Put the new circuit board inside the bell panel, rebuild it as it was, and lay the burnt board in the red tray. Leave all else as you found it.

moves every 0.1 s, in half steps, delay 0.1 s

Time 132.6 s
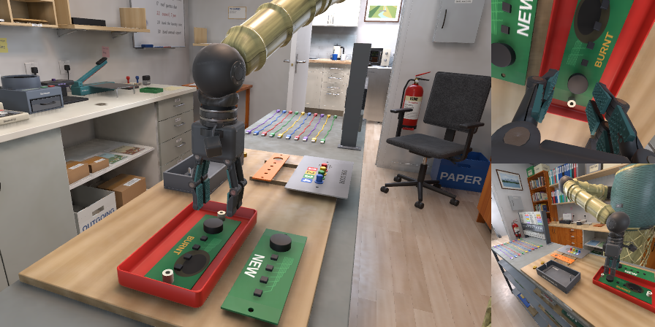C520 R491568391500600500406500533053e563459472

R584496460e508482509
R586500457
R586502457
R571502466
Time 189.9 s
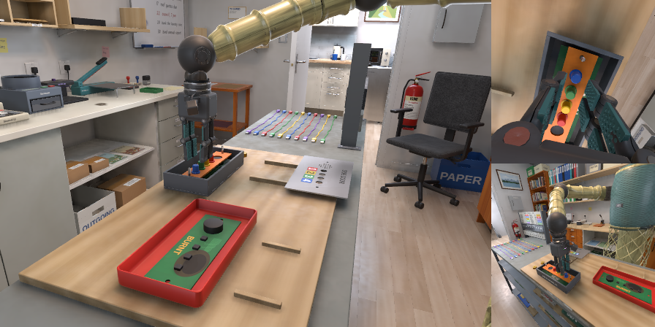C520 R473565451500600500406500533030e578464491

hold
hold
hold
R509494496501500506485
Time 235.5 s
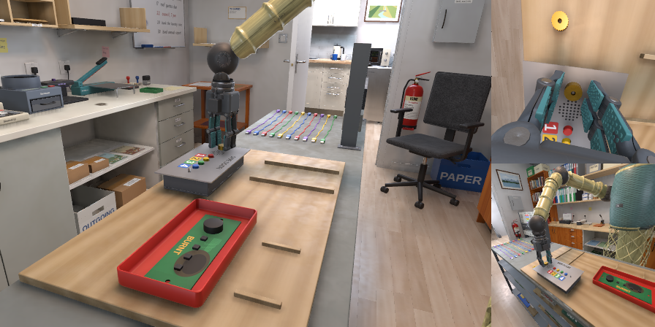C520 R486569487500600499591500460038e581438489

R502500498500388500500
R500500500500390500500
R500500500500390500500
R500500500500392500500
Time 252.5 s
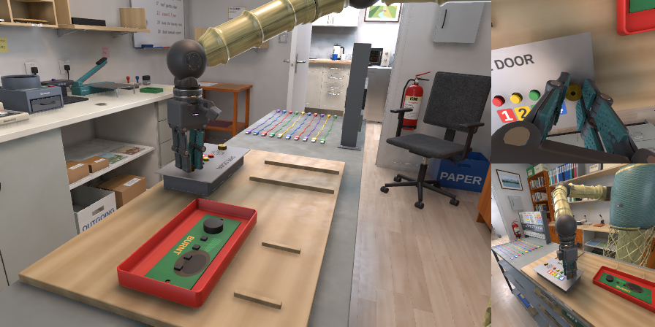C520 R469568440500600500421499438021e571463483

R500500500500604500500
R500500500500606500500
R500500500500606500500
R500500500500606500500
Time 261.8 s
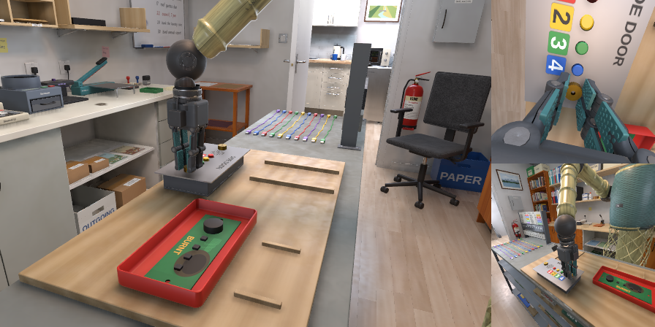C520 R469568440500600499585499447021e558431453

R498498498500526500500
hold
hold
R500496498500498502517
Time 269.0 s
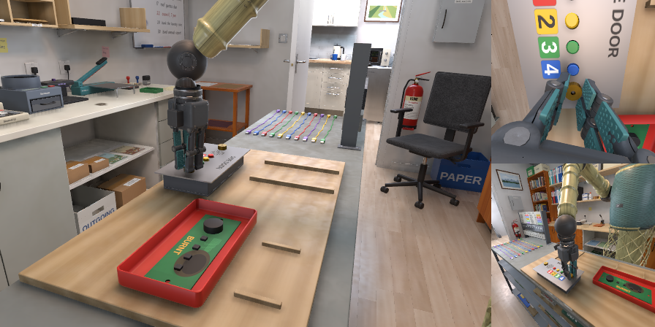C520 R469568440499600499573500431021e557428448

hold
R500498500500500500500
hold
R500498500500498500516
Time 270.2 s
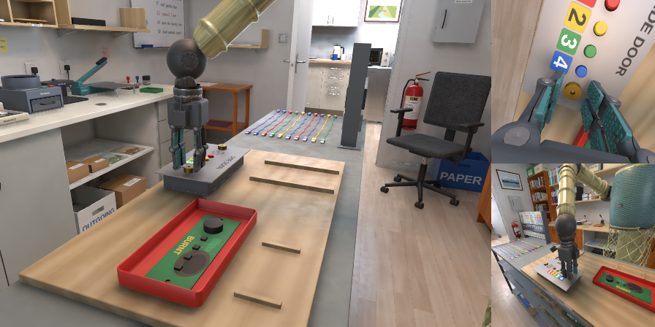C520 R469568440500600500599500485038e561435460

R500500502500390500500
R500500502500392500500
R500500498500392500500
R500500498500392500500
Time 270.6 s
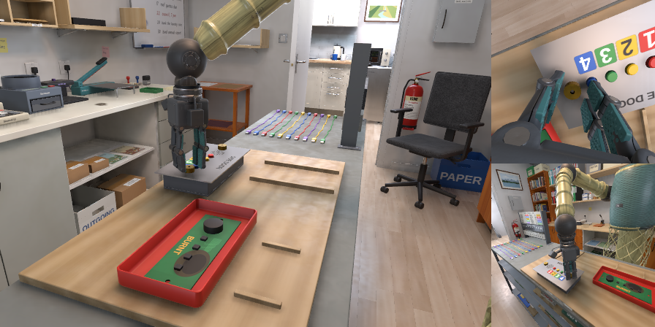C520 R469568440500600500578500563038e564442469

R500500500500392500500e510526522
R500500500500394500500
R500500498500396500500
R500500500500396500500
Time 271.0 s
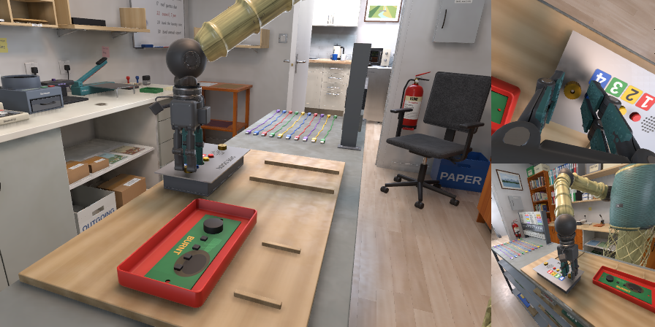C520 R469567440500600500509500600038e566448474

R500500500500396500500
R500500500500396500500
R502500498500396500500e504518509
R502500500500394500500
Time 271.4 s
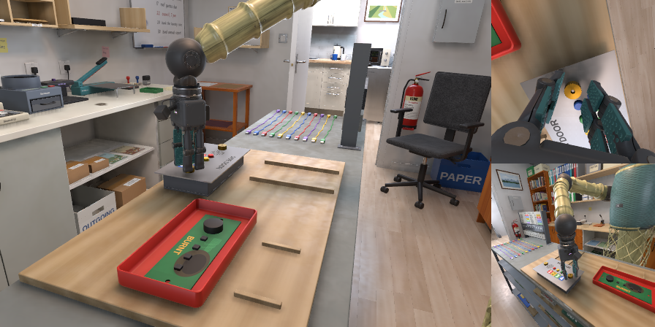C520 R469567440500600500436500577038e568454478

R500498500500396500500
R500500500500396500500
R500502498500396500500
R500500498502396500500
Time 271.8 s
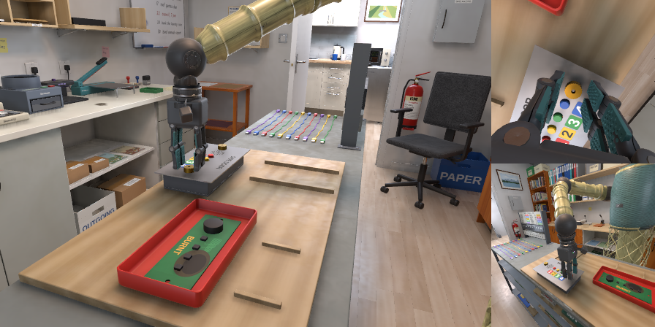C520 R469567440500600500400500509038e569458481

R500498498502396500500
R500500500500396500500
R500500500500396500500
R500500500500396500500
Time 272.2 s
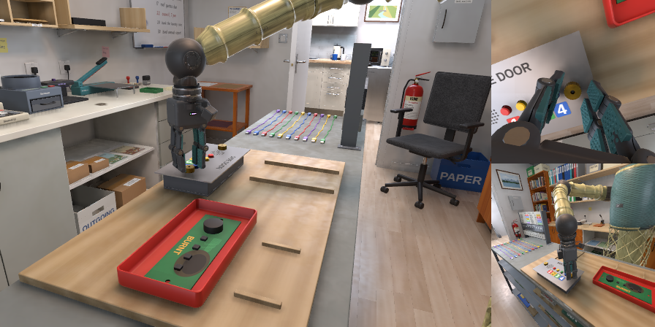C520 R469567440500600500423500436038e570462482

R500500498500394500500
R500500498500394500500e509534513
R500500500500404500500
R500504502500440500500
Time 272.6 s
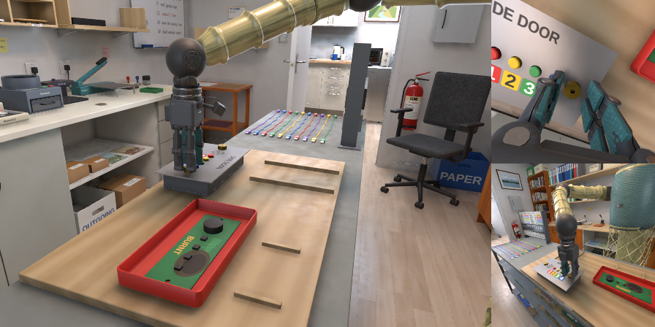C520 R469567440500600500491500400038e572467484

R500504500
hold
R500500500500500500500
hold
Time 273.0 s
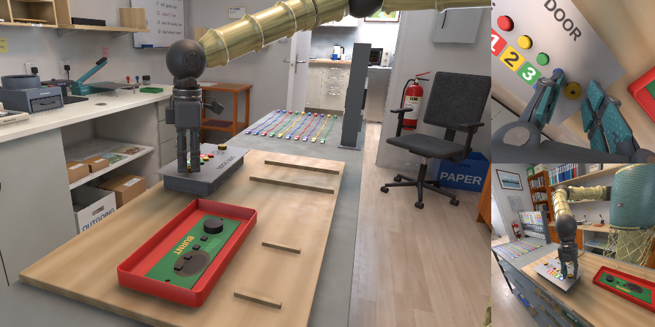C520 R469568440500600500517500402038e572469485

hold
R500500498500500500483
R500500498500508500500
R500500500500544500500
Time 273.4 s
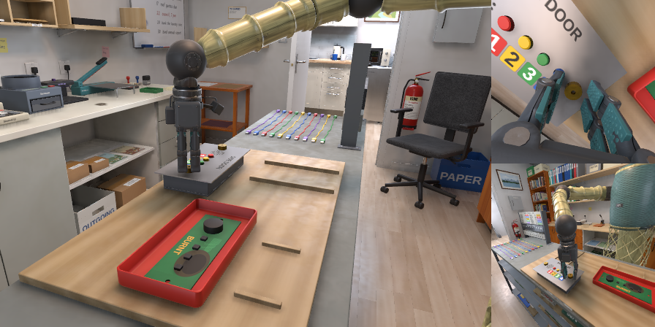C520 R469568440500600500518500402036e572469485

R500500500500582500496
R500500500500600500500
R500500500500604500500
R500500500500606500500
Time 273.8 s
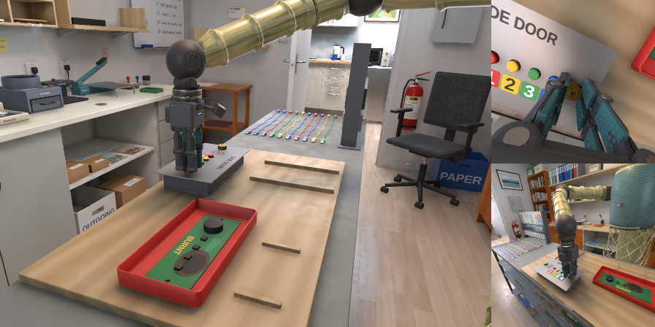C520 R469568440500600500468500405022e572468484

R500500500500606500496e489458484
R500500500500604500508
R500498500500604500500
R500498500500604500500
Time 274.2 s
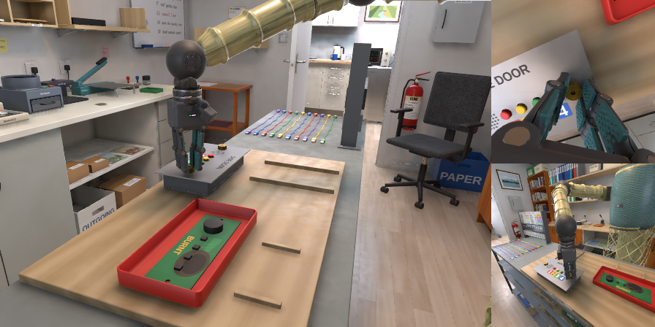C520 R469568440500600500410500456022e570462482

R500498500500604500500
R500498500500606500500
R500500500500604500500
R500500500500604500500
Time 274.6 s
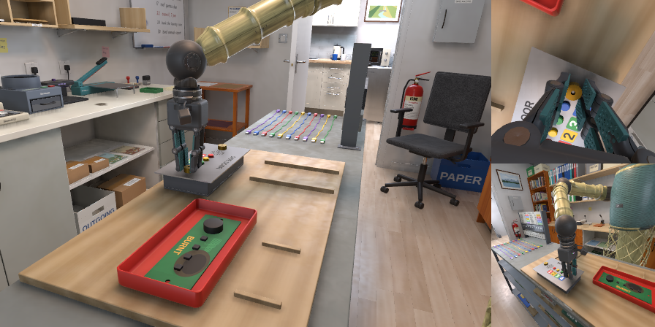C520 R469568440500600499405500532022e569458480

R500500500500604500500e489476484
R500500500500606500500
R500500500500604500500
R500498500500604500500
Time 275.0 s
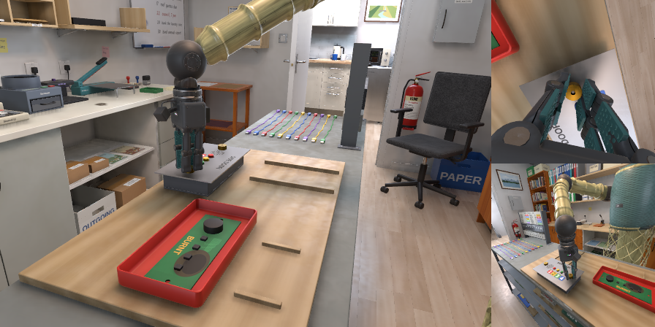C520 R469568440500600499456501590022e568453478

R500500500500604498500
R500500500500606498500e487472476
R500500500502606500500
R500500500502606500500
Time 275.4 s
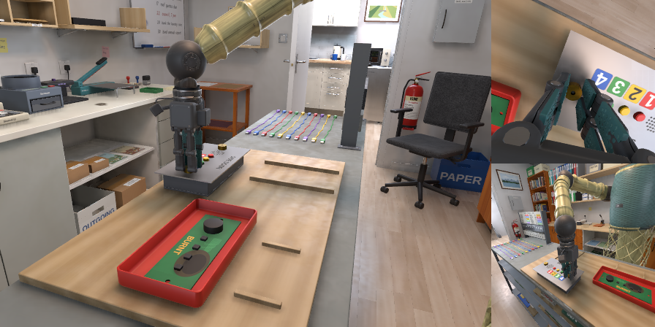C520 R469568440500600499533501595022e566449474

R500498500500602500500
R500498500500596500500e491484483
R500498500502596500500
R500500500500604500500
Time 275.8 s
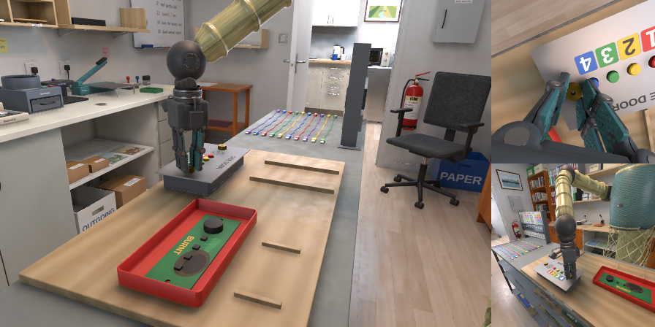C520 R469568440500600499589500546022e564443470

R500500500500610500500
R500500500500610500500
R500500500500608500500
R500500500500606500500
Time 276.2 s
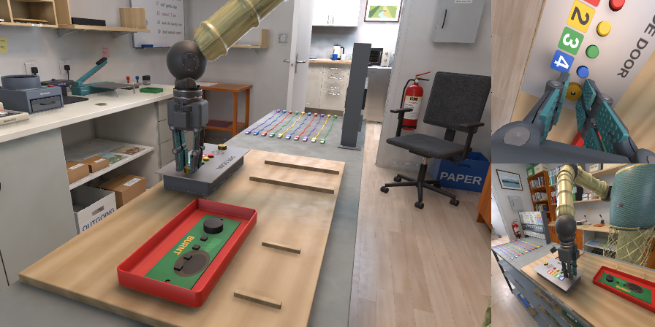C520 R469569440500600499595500468022e562438464

R500500500502576500500e487476462
R500500500502534498500
hold
hold
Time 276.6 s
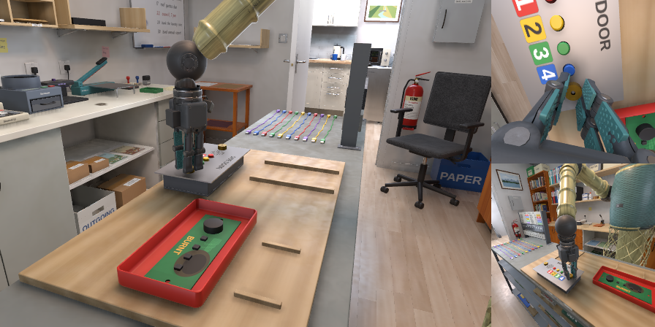C520 R469569440500600500565500424022e559434457

R502496500500500502516
R502494500500492500500
R500494500500456500500
R500498500500416500500
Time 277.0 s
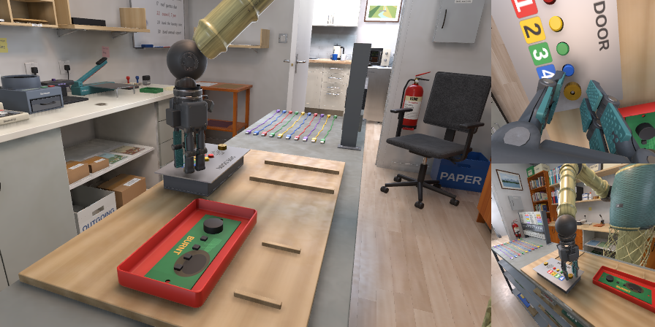C520 R469568440500600500566500425038e560433458

R500502500500396500500
R500502500500394500500
R500500500500394500500e512528532
R500500500500394500500
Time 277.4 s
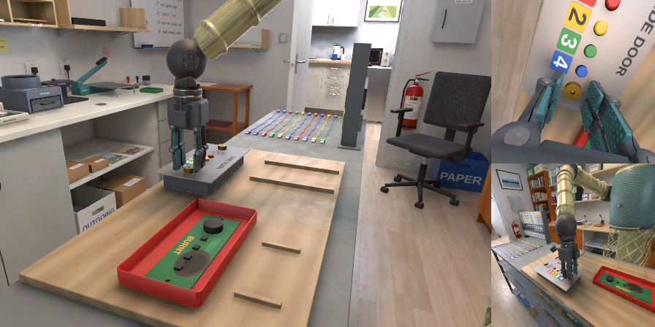C520 R469568440500600500599500485038e563439466

R500500498500394500500
R500500500500394500500
R500500500500394500500
R500498500500394500500
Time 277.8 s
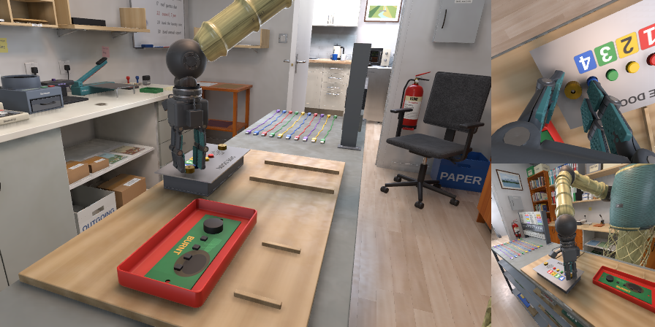C520 R469568440500600500580500560038e565445472

R500500498500392500500e510522519
R500500498500392500500
R500500500500394500500
R500500500500394500500
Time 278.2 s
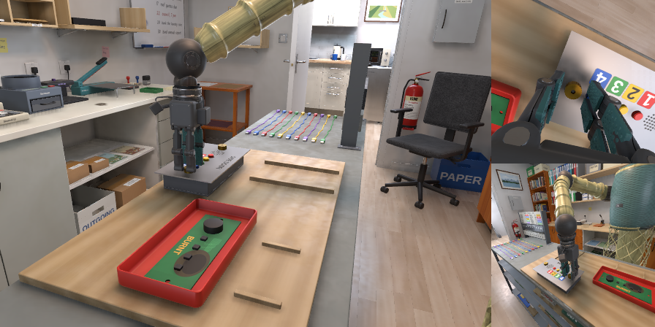C520 R469568440500600500512500599038e567451476

R502500500500394500500
R502500500500394500500
R500500500500394500500
R500500498500394500500
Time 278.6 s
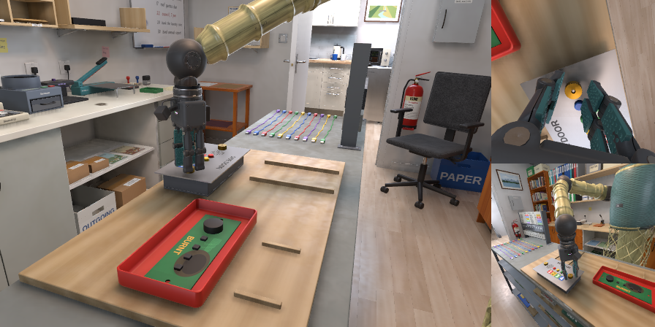C520 R469567440500600500437500578038e569456480

R500500498500394500500
R500500500500402500500
R500502500500436500500
R500504500500476500500
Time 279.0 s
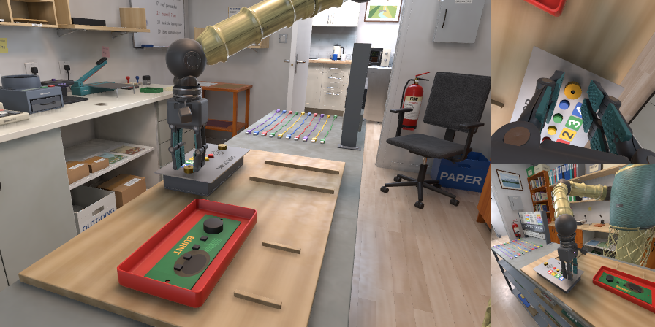C520 R469568440500600500401500512038e570461482

hold
hold
hold
hold
hold
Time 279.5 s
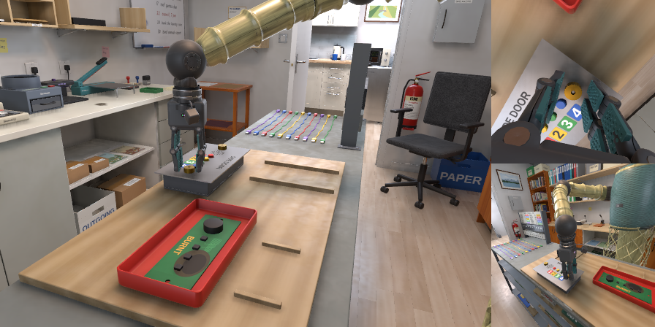C520 R469568440500600500400500501038e570462482

hold
R500498500500500500483
hold
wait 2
R500500500500524500497e495488493
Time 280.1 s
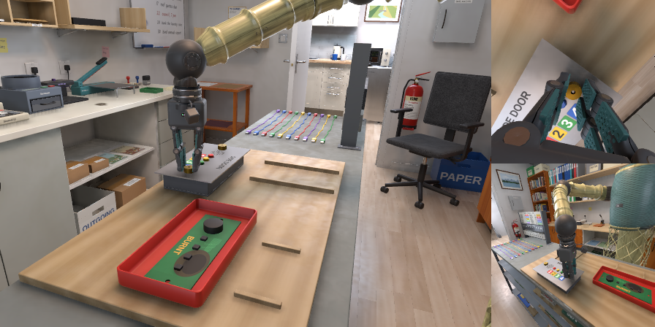C520 R469568440500600499400500501022e570461482

R500500500500566500500
R500500500500596500500
R500500500502606500500
R500500500502608500496
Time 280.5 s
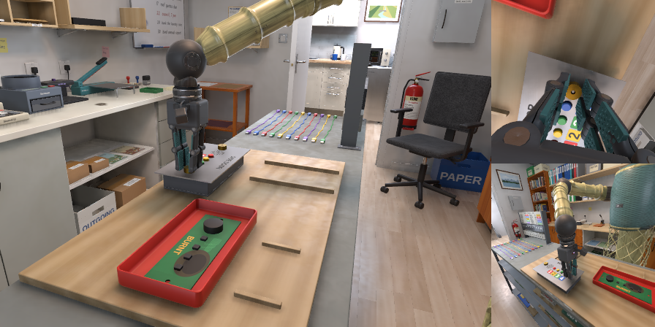C520 R469568440500600499409500542021e570459481

R500500500500608500508
R500500500500606500500
R500500500500608500500
R500500500500606500500
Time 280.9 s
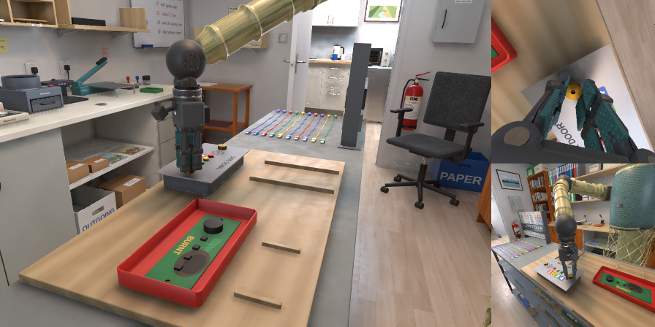C520 R469568440500600500467500594022e568455478

R500500500500606500500e490472481
R500500500500608500500
R500500500502608500500
R500500500502606500500
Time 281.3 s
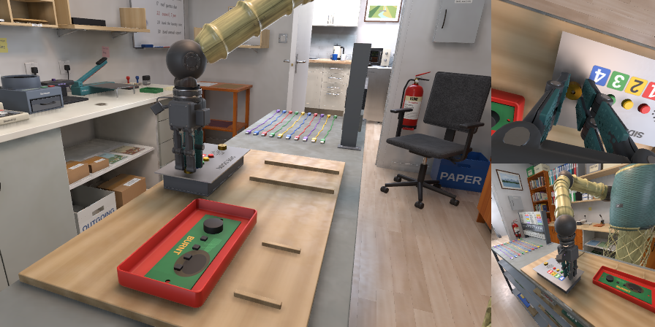C520 R469568440500600499545501589022e566449475

R500500500500606500500
R500500500500608500500
R500500500500606500500e486468468
R500500500500606500500
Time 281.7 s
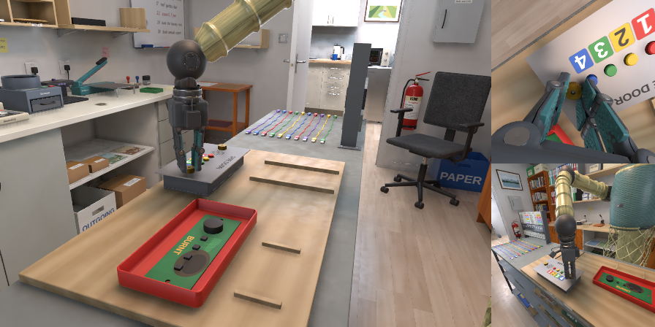C520 R469568440500600499595500530022e564444470

R500500500500608500500
R500500500500608498500
R500500500500608498505
R500500500502584500507
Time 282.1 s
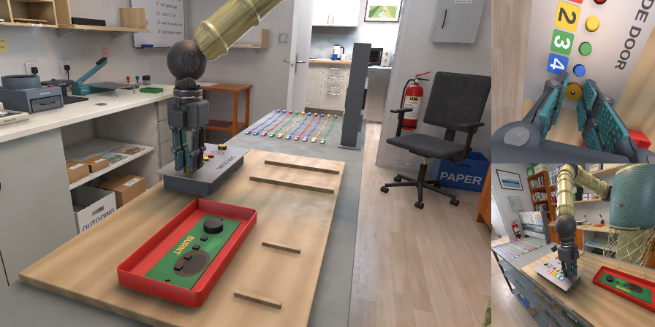C520 R469568440500600499588500453023e562438463

R500498500502540500507
R500498500500510500500
hold
hold
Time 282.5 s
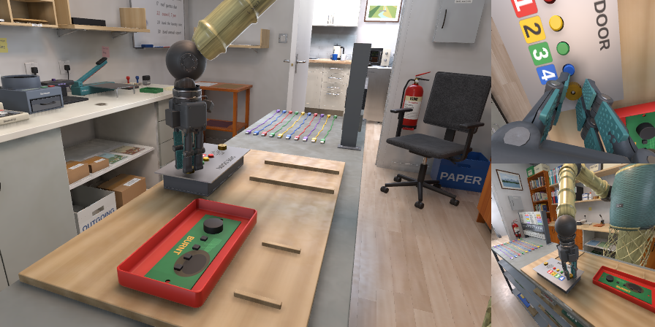C520 R469568440500600500564500423022e560435459

hold
hold
hold
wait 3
R500498500500500500516
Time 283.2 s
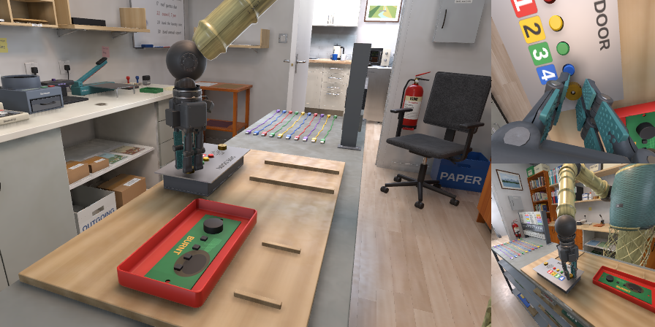C520 R469568440500600500564500424021e560435459

hold
hold
hold
R502498498500492500500
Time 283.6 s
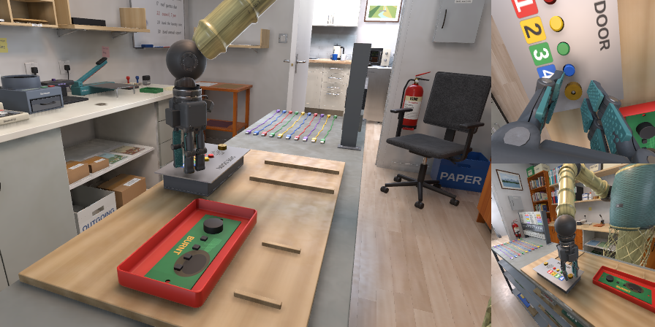C520 R469568440500600500564500423038e560435459

R502496498500478500500e502496500
R501496496500458500500
R500496492500436500500
R502498489500422500500
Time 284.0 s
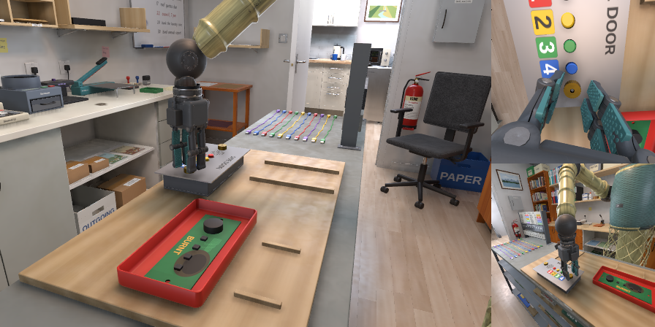C520 R469568439500600500580500441038e561435460

R502500491500416500500
R502500489500418500500
R502500491500426500500
R503504493500446500500
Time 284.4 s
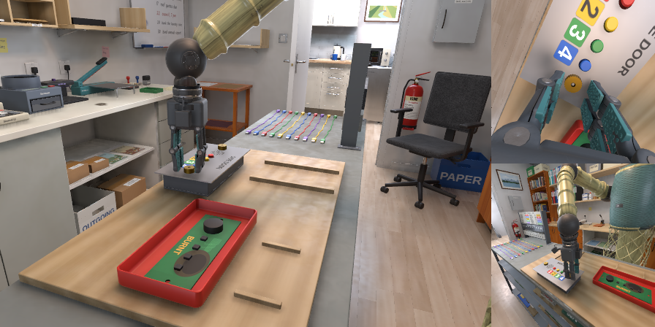C520 R469567437500600500600500497038e562439466

R501510496500470500500
R500512498500488500500
R500508498
hold
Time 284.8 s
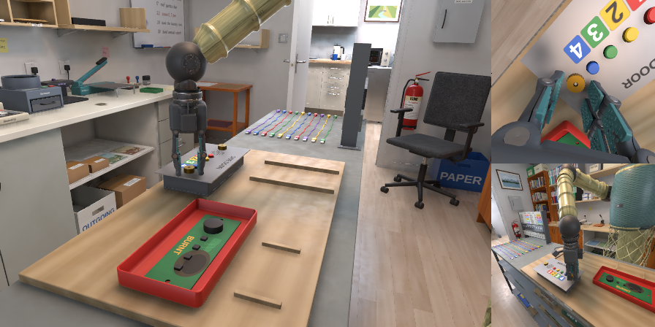C520 R470569437501600500598500518038e563442468

hold
R502500500500500502481
R500500498500508502500
R494498499500546500500
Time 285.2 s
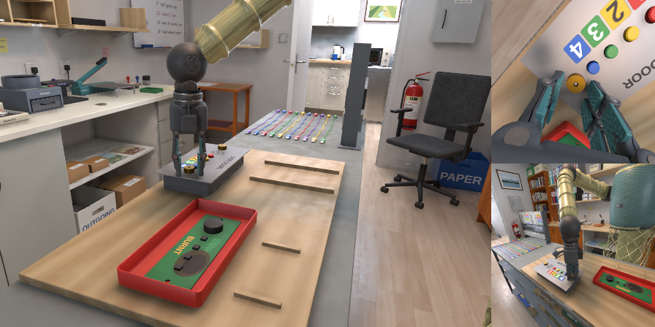C520 R470570437500600500599500517031e563442468

R490498500500588500500
R488498502500610500500e482474459
R489498504500614500500e481474455
R489498508500612500500e484476456
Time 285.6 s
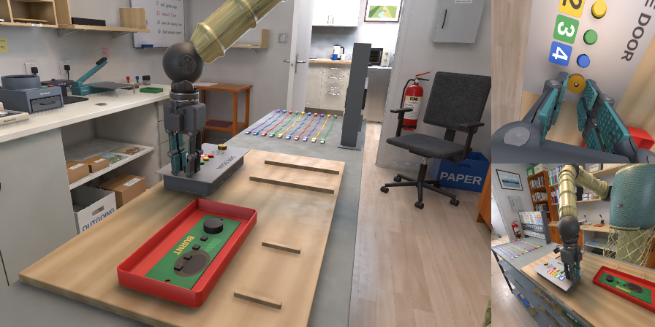C520 R467570437500600500589500455024e560439462

R492498510500604500500
R495498505500566500500
R498498500500526500500
hold
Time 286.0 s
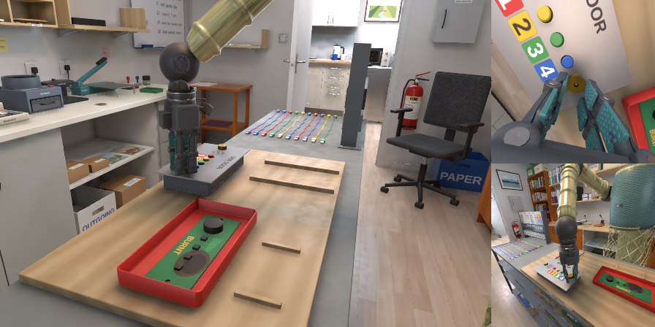C520 R466570438500600500548499412025e557436455

R502498500502500502490
hold
R502498500500500500500
hold
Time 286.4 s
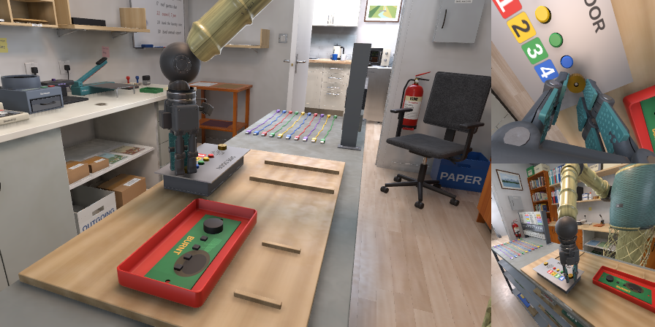C520 R466570438500600500547500412024e557435454

R500498500500500500526
hold
hold
hold
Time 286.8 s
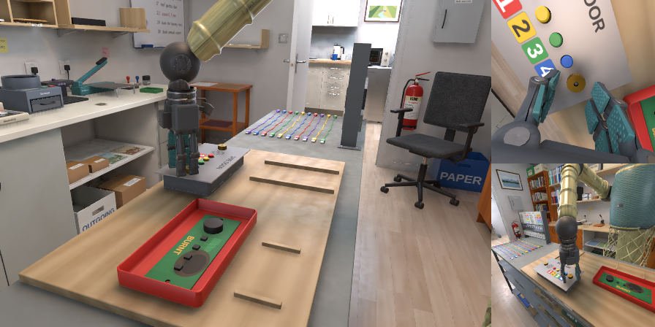C520 R466569438500600500547500412051e557435454

R502498500
R502486500500496500500
R500468500500494500500
R502450500500490500500
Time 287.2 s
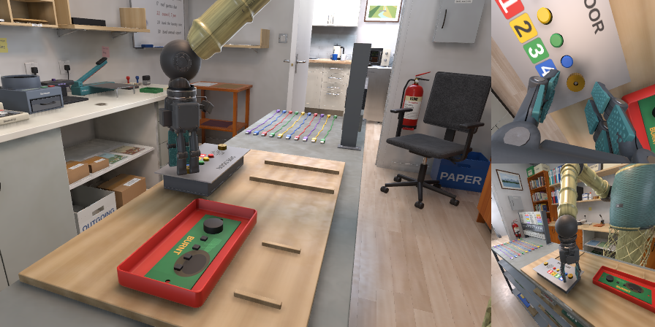C520 R466567438500600500549500413051e558434455

R509436496500488498500
R525434493500484498500
R543438490500484500500
R558448485500484500500
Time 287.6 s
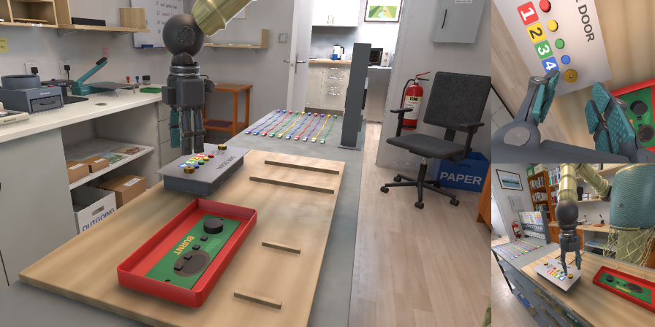C520 R470554438500600500557500418050e562425457

R570456483500484498500
R572462482500484498500
R564468484500486498500
R551476488500490498500
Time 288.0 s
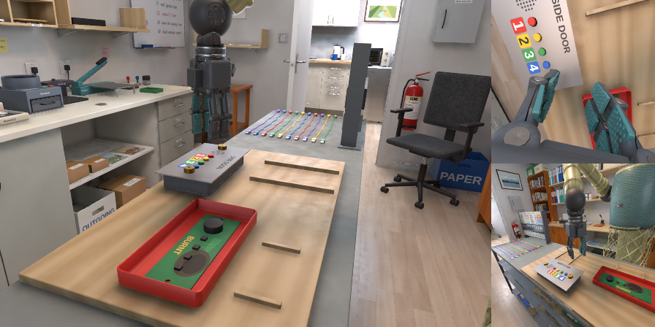C520 R484545434500600500566500425051e571411459

R535482491498492498500
R517492495
hold
hold
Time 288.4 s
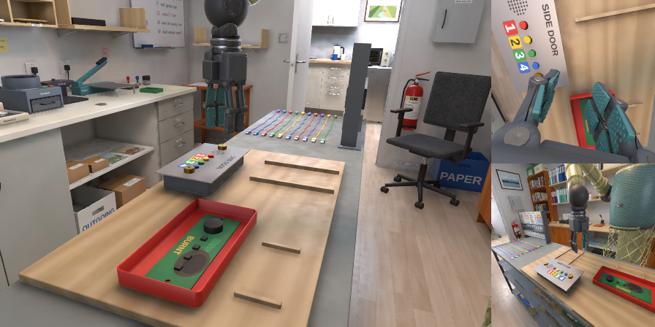C520 R490542432500600499570500428050e576405461

hold
hold
hold
hold
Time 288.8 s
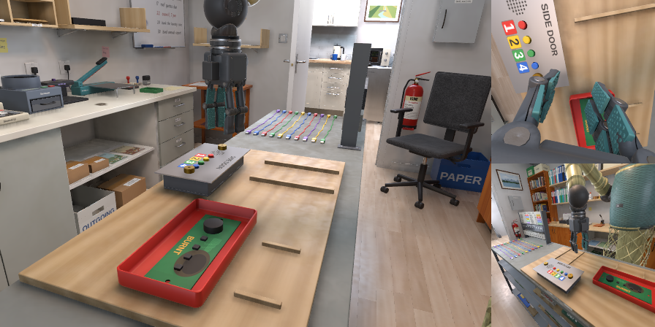C520 R490542432500600499570499428051e576405462

hold
hold
hold
hold
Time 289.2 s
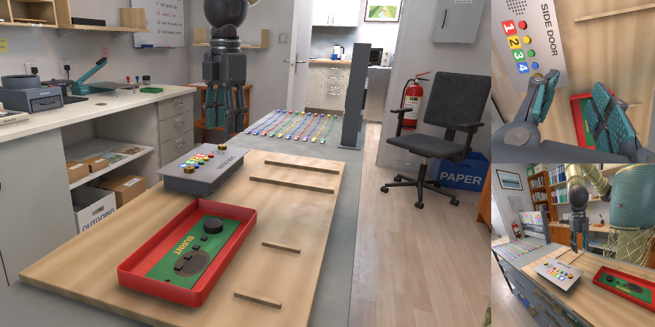C520 R490542432501600499570499428051e576405462

done
